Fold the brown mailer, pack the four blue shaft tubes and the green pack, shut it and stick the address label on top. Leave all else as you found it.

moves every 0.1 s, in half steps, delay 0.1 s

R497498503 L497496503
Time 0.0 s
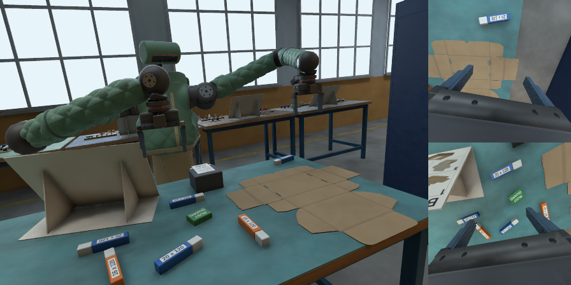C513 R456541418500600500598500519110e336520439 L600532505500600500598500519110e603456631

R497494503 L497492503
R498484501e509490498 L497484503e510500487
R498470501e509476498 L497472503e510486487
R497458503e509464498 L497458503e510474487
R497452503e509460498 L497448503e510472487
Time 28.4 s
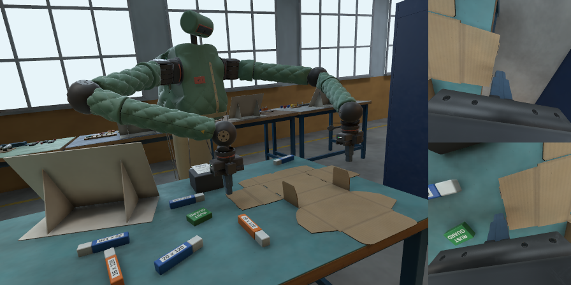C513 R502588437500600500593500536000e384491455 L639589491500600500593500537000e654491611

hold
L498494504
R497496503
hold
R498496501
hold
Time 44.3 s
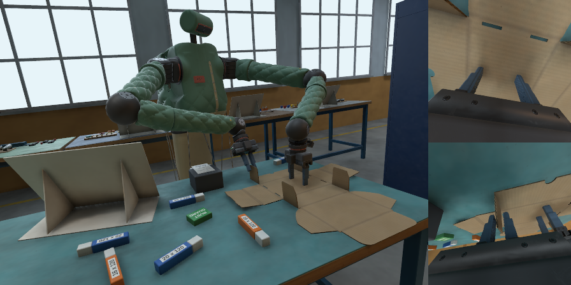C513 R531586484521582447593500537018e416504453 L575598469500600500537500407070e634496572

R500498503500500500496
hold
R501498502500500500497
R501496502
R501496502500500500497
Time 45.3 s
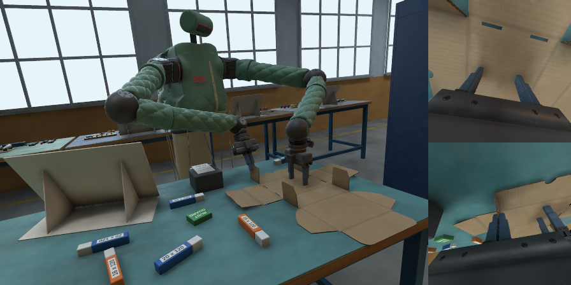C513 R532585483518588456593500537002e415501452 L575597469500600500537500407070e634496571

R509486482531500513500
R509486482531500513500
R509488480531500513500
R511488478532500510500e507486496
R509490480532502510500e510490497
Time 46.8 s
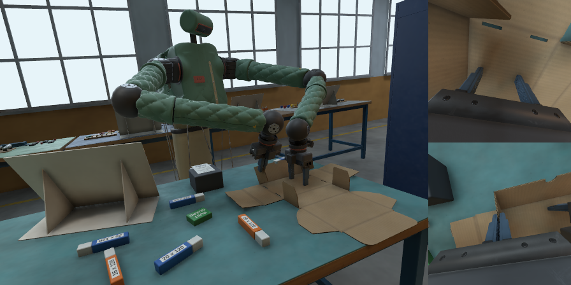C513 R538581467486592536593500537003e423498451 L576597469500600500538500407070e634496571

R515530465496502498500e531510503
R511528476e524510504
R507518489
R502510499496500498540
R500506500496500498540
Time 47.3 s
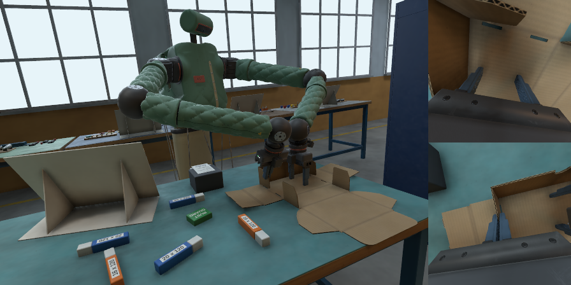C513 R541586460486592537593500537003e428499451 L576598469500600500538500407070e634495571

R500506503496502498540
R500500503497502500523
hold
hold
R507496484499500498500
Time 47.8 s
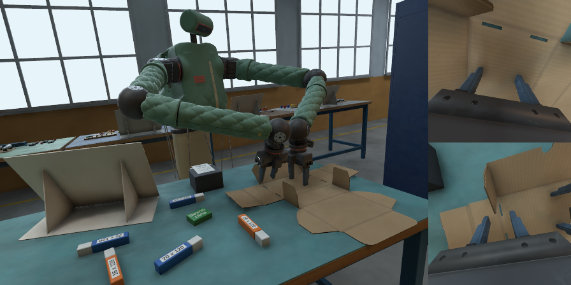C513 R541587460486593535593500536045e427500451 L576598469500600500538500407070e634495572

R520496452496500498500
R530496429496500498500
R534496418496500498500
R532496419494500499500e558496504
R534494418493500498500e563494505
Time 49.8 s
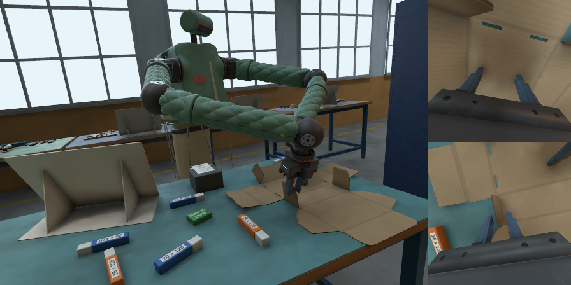C513 R555586424489595529593500538029e447497453 L576597469500600500537500407070e634495572

R498498501
R498498501500500500496
hold
R500496503500500500496
hold
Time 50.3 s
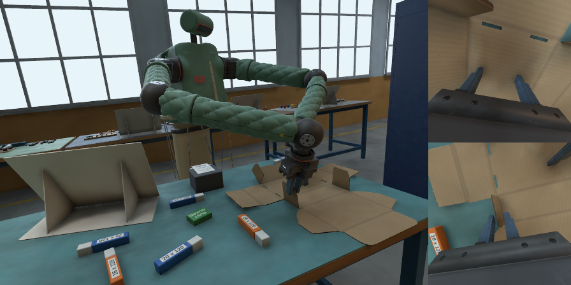C513 R555586424489595529593499538021e447497453 L576597469500600500537500407070e634495572

R501498502500500500496
hold
R500498503500500500496
hold
R498496501500500500497
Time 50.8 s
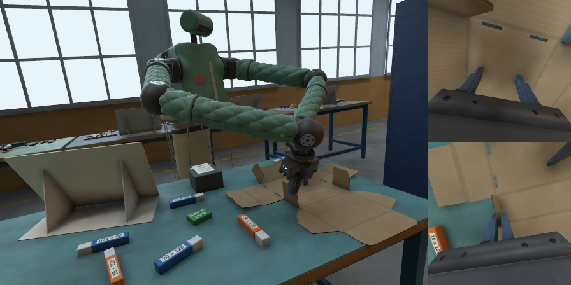C513 R555586424489595529593499538008e447498453 L576597469500600500537500407070e634495572

hold
R497496500498500501497
hold
R495494504492500499500
R493488511478500492506
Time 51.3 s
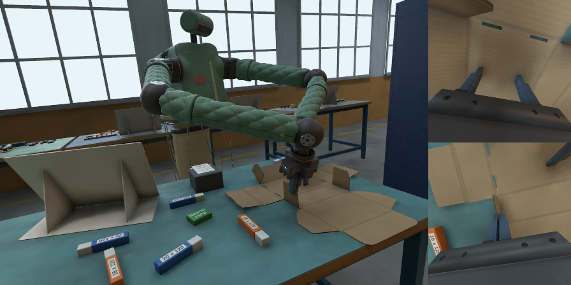C513 R555586424489595529593499538002e447498453 L576597469500600500537500407070e634495572

R490484516467500488500
R488484517463500486500
R490484519464500488500e462478492
R491486520466500487500
R489486522466498487500
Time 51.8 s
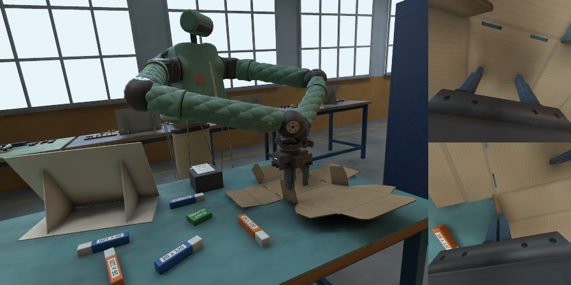C513 R553583428500600502593499537003e434492450 L575597469500600500536500407070e634495572

R489488524465498485500
R488490526466500487500
R488492530467500488500
R486494537471500490500e490502500
R484498544482498494500
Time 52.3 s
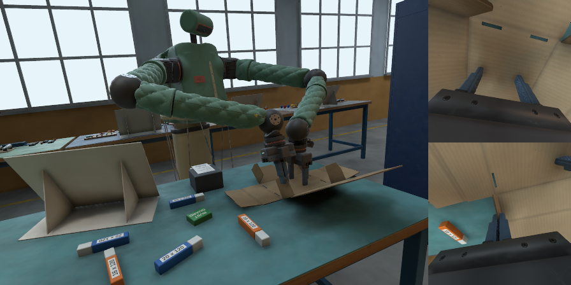C513 R551581433513594470593499537003e423490449 L575597469500600500536500407070e634495572

R484504547493498498500
R484512550
R484520550
R484528547
R486530540e508518504
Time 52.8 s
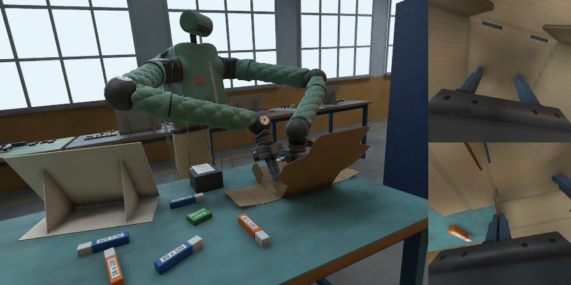C513 R547582443517590460593499537003e419492449 L575597469500600500536500407070e634495572

R490530532e511518504
R494524521e510512502
hold
hold
hold
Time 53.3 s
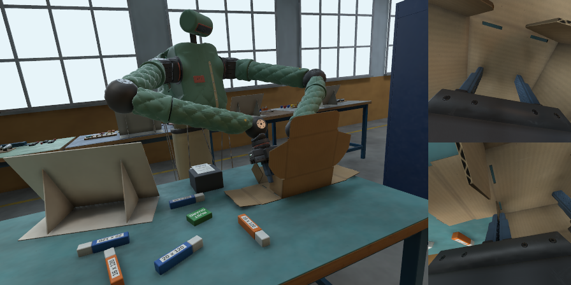C513 R544586448517590460593499538003e418494450 L575597469500600500536500407070e634496571

R498510504
R498512507 L503510503500498500497
R498510507 L503476503
L501434502500496500496
L498400501500496500496e512452498
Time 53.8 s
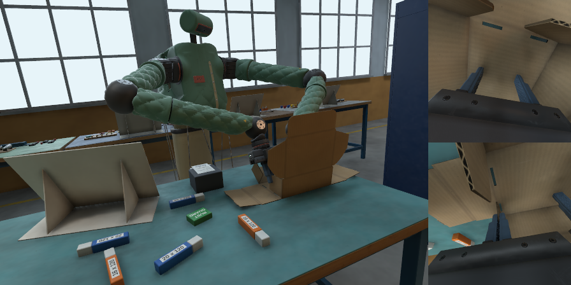C513 R544587449517590460593500538003e418494450 L575596469500600500536500407067e634495572

L499392506
L512408527500500500496
L523426551500500500500
L538454572500498500496
L546474584e540482568
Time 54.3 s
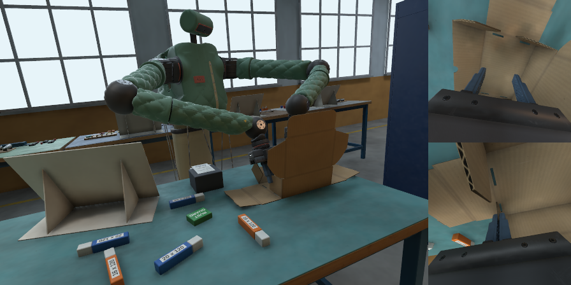C513 R544587449517590461592500538002e418494450 L578573474500600500537500407059e641483578

L549486592
L544488585
L527494555
L508496519
R497506503 L497498500502502499503
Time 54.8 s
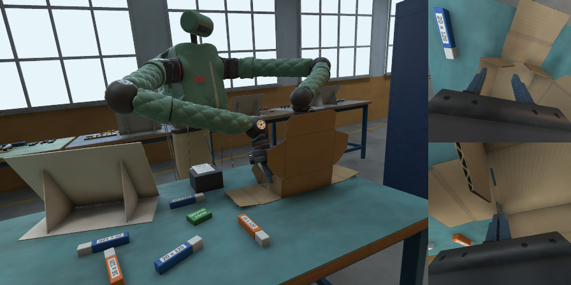C513 R544587449516590461593500538002e418494450 L589569494500600499538499408055e652478598

hold
hold
L500498503500500500495
hold
hold
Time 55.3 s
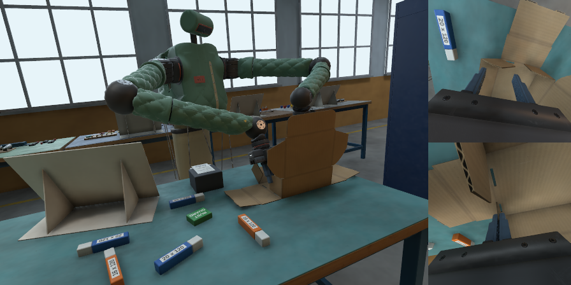C513 R544587449516590461593500538002e418494450 L589569494500600500537500407058e652478598

L497498503500500500505
hold
hold
hold
R498508504
R497510505
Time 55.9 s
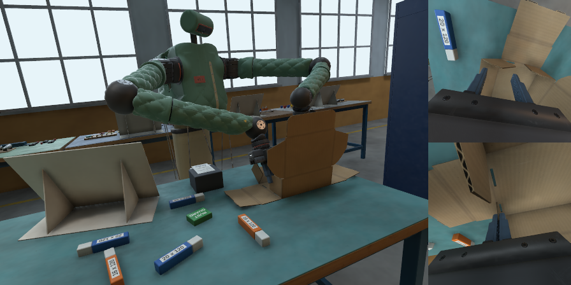C513 R544587449516590461593500538002e418494450 L589569494500600500537500407053e652478598

R498512507
R498512507
hold
hold
hold
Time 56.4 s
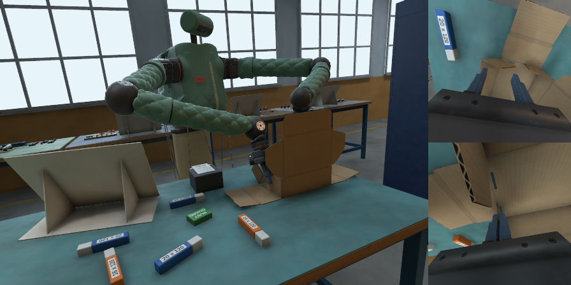C513 R544588450516590460593500538003e418495450 L589569494500600500537500407053e652478598

R498506501501500502490 L506518495500502500500
L512536490500504500500
L510540490500504500500
R500506500503500500500 L507526489
L506510485e489506478
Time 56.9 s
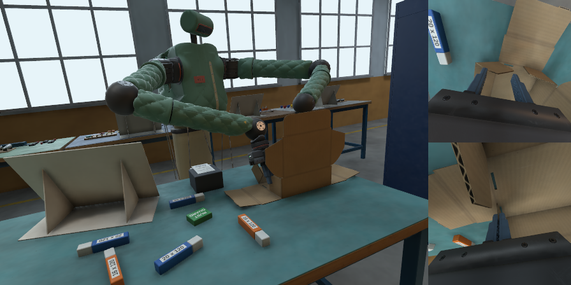C513 R544588450516590460593500538002e418495450 L590576492500600500535500406053e651482597

L508502478
L510500474
L510502471
L510504471
L510506474
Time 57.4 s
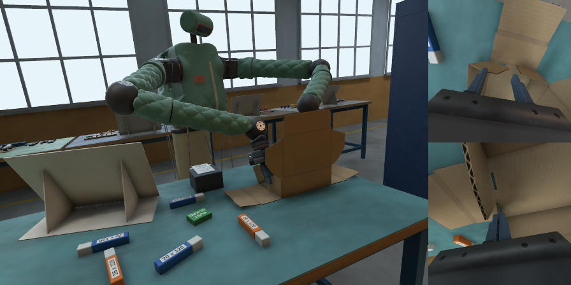C513 R544588450516590460593500538002e418495450 L593576486500600501535501406053e649482593

L508508475
L508510475
L508512475
L509516477
L509518480
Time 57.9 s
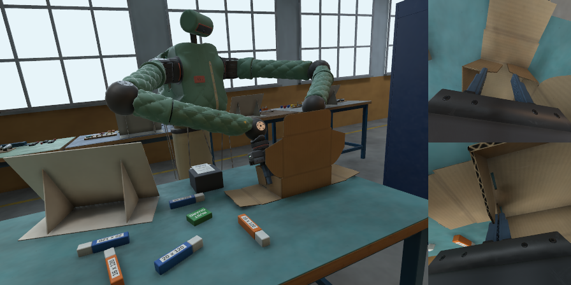C513 R544588450516590460593500538002e418495450 L596578478500600501535501406053e647483588

L507518484499500498495
L502518493
R498506501503500500522 L500520500e492512491
L498518504498500501505e494510492
hold
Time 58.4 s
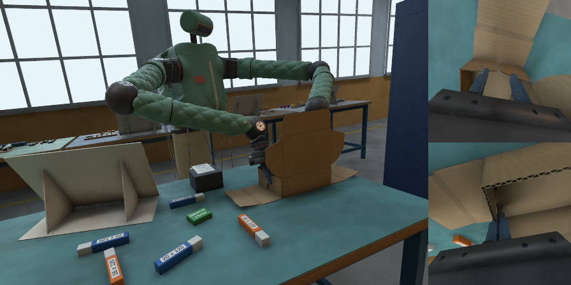C513 R544588450517590460593500538002e418495450 L597580475500600500535500406046e645484585

hold
R501492504
R496464517
R489436527e492472494
R479422528501500502500
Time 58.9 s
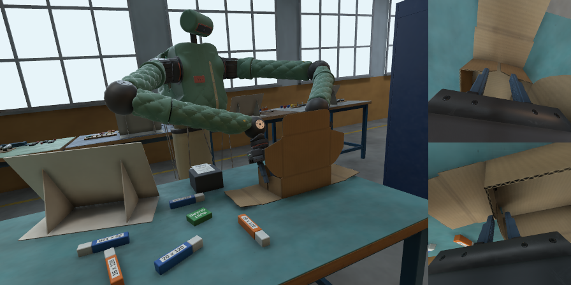C513 R543585452516591461593499538024e418495450 L597580475500600500535500406046e645484585

R472430520505500503492
R465452505516502507500
R457472491527502511487
R452482480534502513500e469478500
R450488477534502513491e470484501
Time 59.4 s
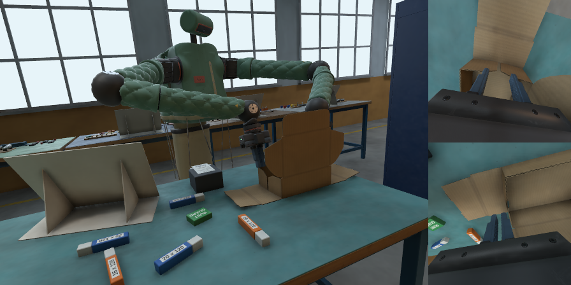C513 R533572453509597477593500537009e407485449 L597580475500600500535500406046e645484585

R449494479534504513500e476490502
R447502479531504513500
R441512476522502508500
R430526472512500505500
R425542471
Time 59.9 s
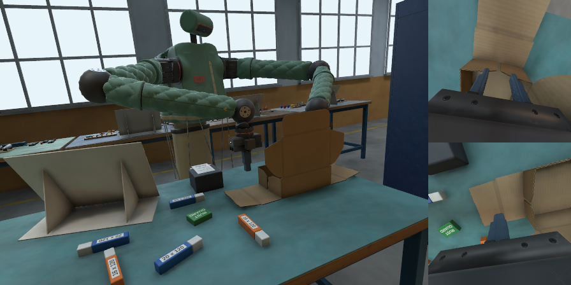C513 R520573447501600499594499535000e399483450 L597580475500600500535500406046e645484585

R426550473e456514513
R427556474e455514514
R435550478e465518514
R459532487e481514508
R486508496e503506500
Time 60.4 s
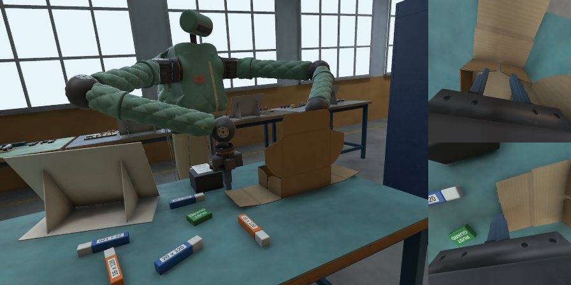C513 R501586440500600501594500535000e384486454 L597580475500600500535500406046e645484585

hold
hold
hold
hold
R500520500500500497500
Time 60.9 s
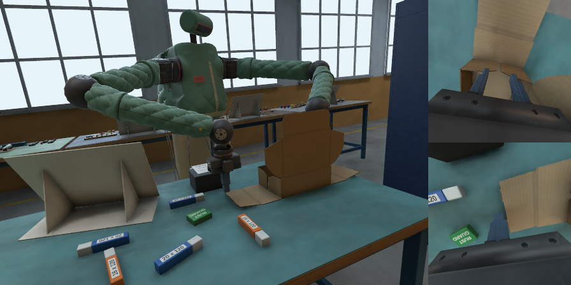C513 R500587440500600500594500535000e383486455 L597580475500600500535500406046e645484585

R500544497501500494500
R500550500502500493500
R504532502504500492500
R512510505504500489500
R520488509504500483500
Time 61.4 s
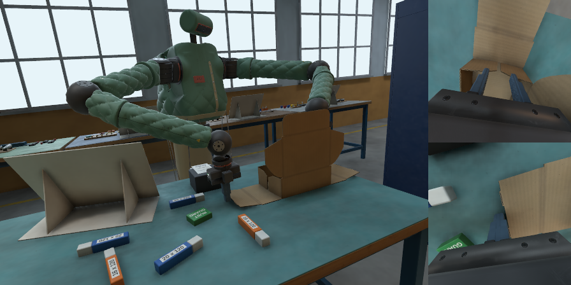C513 R501596439506600503594494535000e383491456 L597580475500600500535500406046e645484585

R526472512508500475500
R531462516513500469500e478502508
R538458518513500466500
R545454517514500463500
R551454521514500463500
